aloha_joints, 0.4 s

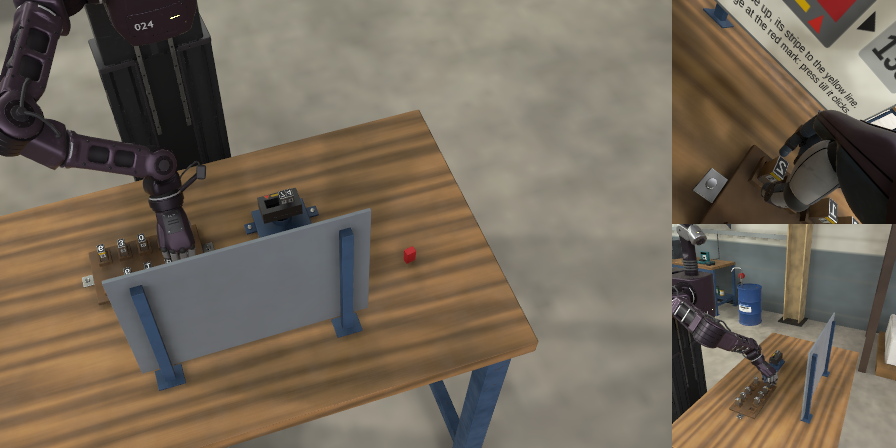R joints 86 32 -126 110 -151 63 -68, 486 -95 46, 0 0 -100, 100 -8 0, 21, tips 13 16 104, 13 62 105, 5 37 62, -8 34 55, -18 33 50. Torso joints 763. Base. Camera 1457 -175 1461, -54 21 -82, 39 92 -1
[1.500, 0.560, -2.202, 1.922, -2.642, 1.106, -1.186, 0.26, 0.013, 0.016, 0.104, 0.013, 0.062, 0.105, 0.005, 0.037, 0.062, -0.008, 0.034, 0.055, -0.018, 0.033, 0.050, 0.763, 0.000, 0.000, 0.000]

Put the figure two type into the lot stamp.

[1.500, 0.560, -2.202, 1.924, -2.644, 1.106, -1.184, 0.05, 0.013, 0.028, 0.104, 0.013, 0.051, 0.105, 0.005, 0.036, 0.062, -0.008, 0.034, 0.055, -0.017, 0.033, 0.050, 0.763, 0.000, 0.000, 0.000]
